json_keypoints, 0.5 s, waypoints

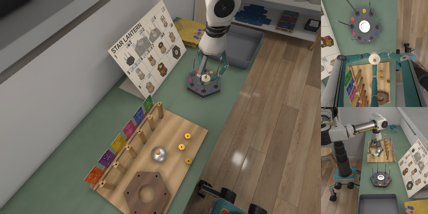R 423 -385 184, 0 0 -100, -79 61 0, 32, tips 0 -22 199, 19 11 199, -19 12 199. Base. Camera 312 67 706, 33 -41 -85, -86 -51 -8
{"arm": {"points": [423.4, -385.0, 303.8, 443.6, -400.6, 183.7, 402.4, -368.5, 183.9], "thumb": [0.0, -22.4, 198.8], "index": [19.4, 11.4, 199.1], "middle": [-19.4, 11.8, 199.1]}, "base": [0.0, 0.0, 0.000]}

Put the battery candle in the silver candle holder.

{"arm": {"points": [457.2, -504.6, 294.0, 471.8, -516.1, 173.9, 442.2, -493.0, 174.0], "thumb": [0.0, -12.3, 196.3], "index": [5.4, 3.4, 194.1], "middle": [-6.5, 4.0, 194.7]}}
